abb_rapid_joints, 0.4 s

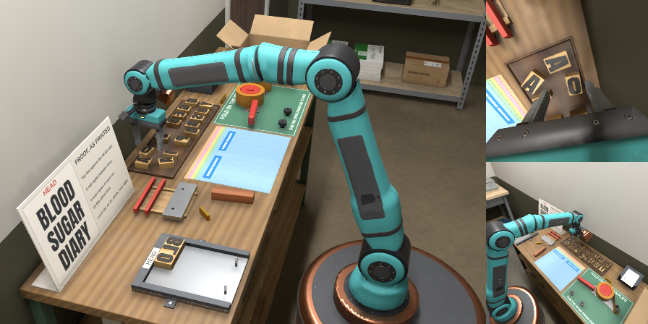R joints 27 17 89 0 74 93, 737 -350 56, 0 0 -100, 86 -50 0, 68. Camera 662 1046 942, -13 -81 -57, -99 14 2
MoveAbsJ [27.3,17.2,89.1,-0.1,73.7,93.0], vmax, fine, tool0;
g_MoveTo 68.0;

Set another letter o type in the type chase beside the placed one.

MoveAbsJ [27.4,17.3,89.2,-0.1,73.5,93.0], vmax, fine, tool0;
